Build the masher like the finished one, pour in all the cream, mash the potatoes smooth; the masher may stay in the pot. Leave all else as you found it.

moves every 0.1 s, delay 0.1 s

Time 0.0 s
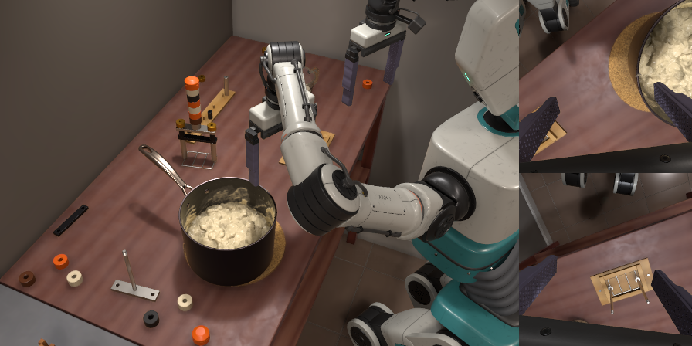C544 R564680506500600500421500439128e634627527 L511694455500600500421500439128e523640382

hold
R500498500 L500498500
R500492500e500492500 L500492500e500492500
R500483500e500483500 L500483500e500483500
R500476500e500478499 L500476500e500478500
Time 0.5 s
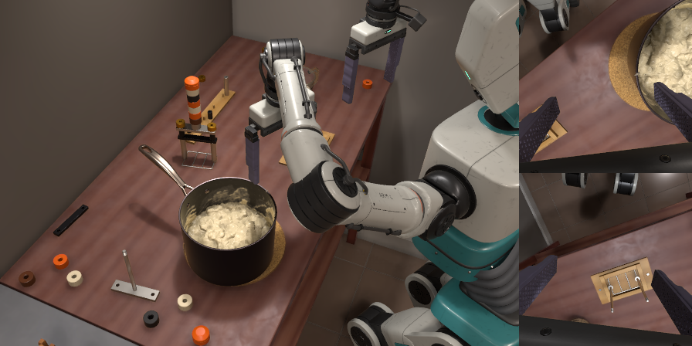C544 R564677506500600500421500439128e634626527 L511691455500600500421500439128e523638382

R500474500e500478498 L500474500e501477501
R500476500e500479499 L500477500e501478501
R500480499e500480500 L500480500e500479500
R500482500e500480501 L500481500e500480500
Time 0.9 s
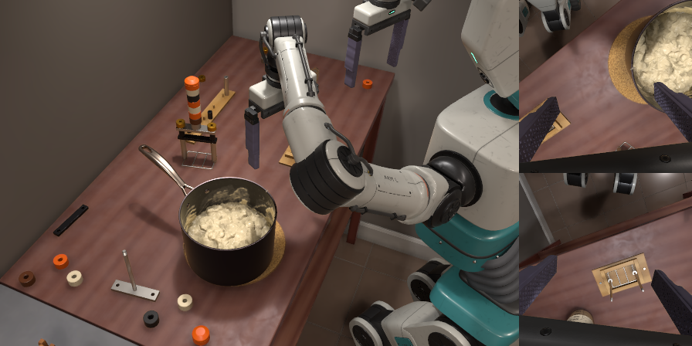C544 R564667506500600500421500439128e634616526 L511681455500600500421500439128e523628382

R500481500e500480500 L500480500e500480500
R500480500e500480500 L500480500e500480500
R500482500e500480501 L500483500e499481499
R500489500e500483503 L500489500e498485499
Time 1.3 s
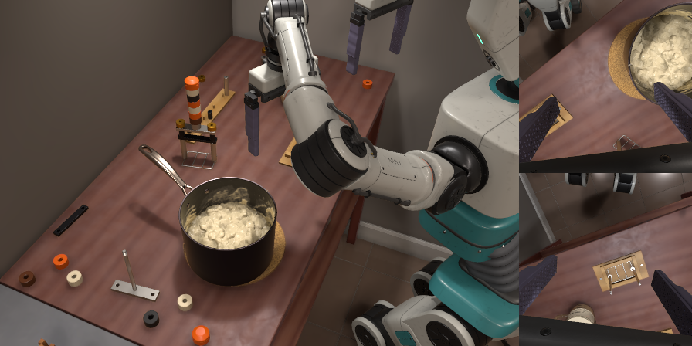C544 R564659506500600500421500439128e634607526 L511673455500600500421500439128e523620382

hold
hold
hold
hold
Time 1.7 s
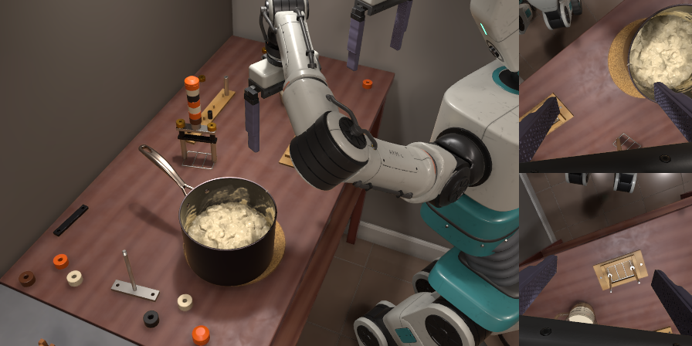C544 R564657506500600500421500439128e634603527 L511670455500600500421500439128e523616382

hold
R501500504499505501460 L489506500501501507460
R501501508498511503460 L476513501502503516460
R502502514496519505460 L460516499505506526460
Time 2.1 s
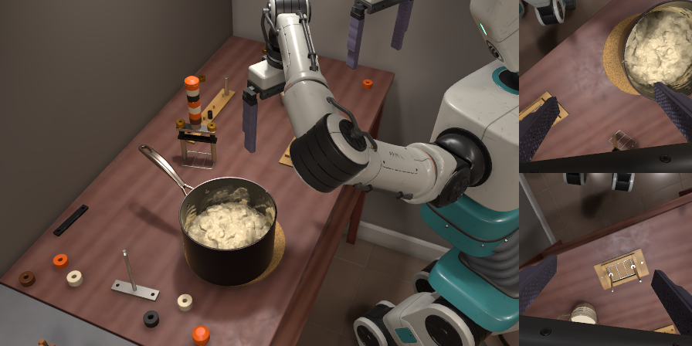C544 R564657507499600499418499443128e635603528 L507672455493600501421495440128e523616381

R503503518495523506500 L450514498507508531500
R502502514496518505500 L461508499506507524460
R501501508498511503460 L478502500504505513460
R501501505499507501460 L487499499503503508460
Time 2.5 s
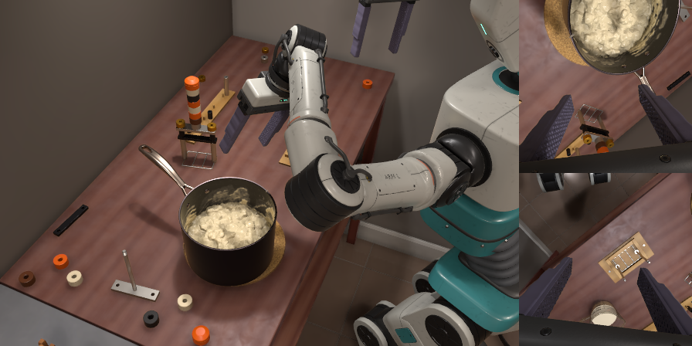C544 R565658513490599495406489468088e643603534 L491677454459590511421471446088e521627373

R501501504499506501460e506497500 L489499499503503507460
R501500505499506502460 L488499499503503507472
R501500505499507502460 L488500498502503507500
R501501505499507501500 L489500499502503507500
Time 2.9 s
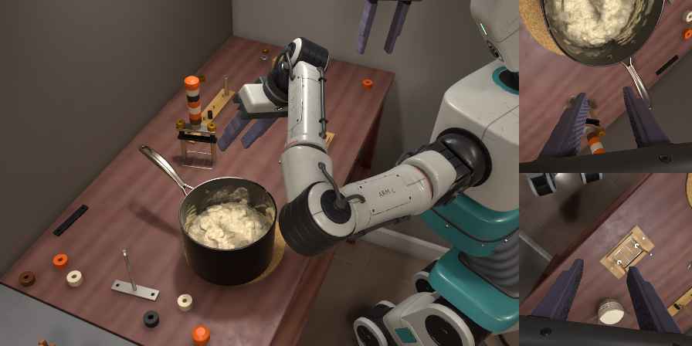C544 R565658515487599494404486477049e646602535 L486677454450585518422465448048e519636369

R500501505498506501500 L489499499502503507500e487543501
R500501505498506502500 L488499499502504507500e479568514
R501501507499508502500 L488498502504505508500e478582530
R501501509498511503500 L485497503506506510500
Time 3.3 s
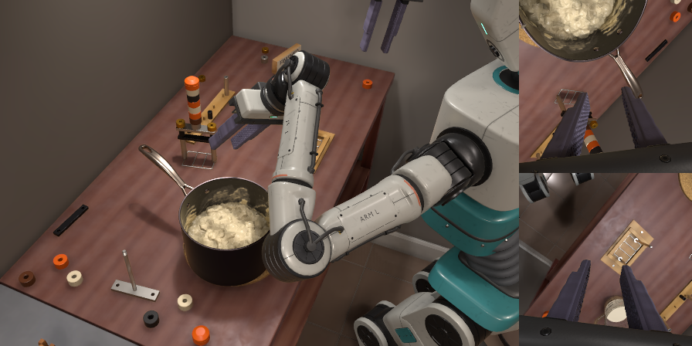C544 R565658517485599493402484486041e649602536 L481676454444579524423459451044e513657371

R501501511497513504500 L483495504508507512500
R502501511497514504500 L481495501508507513500
R502502512497516504500 L481494504509509515500
R502503518496522505500e520497503 L478490514513514519500
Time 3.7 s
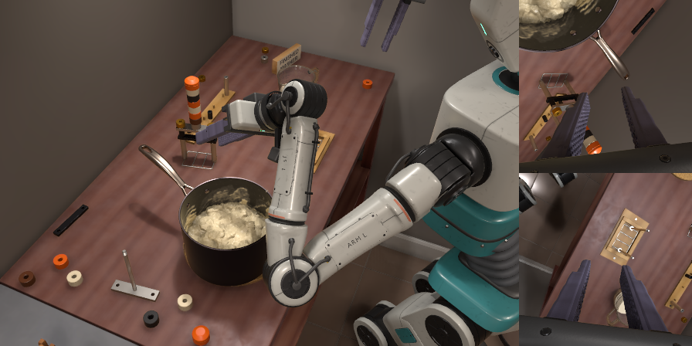C544 R566659522477597493403478508041e654602538 L473674456434563541425451455044e513687381

R503503523495528507500e525496502 L477486524517519523500
R504503526494531508500e528497502 L481486536517523525500
R504503526493532508500e526497501 L488487546514524526500
R504504527493532508500e524496498 L499488554510524526500
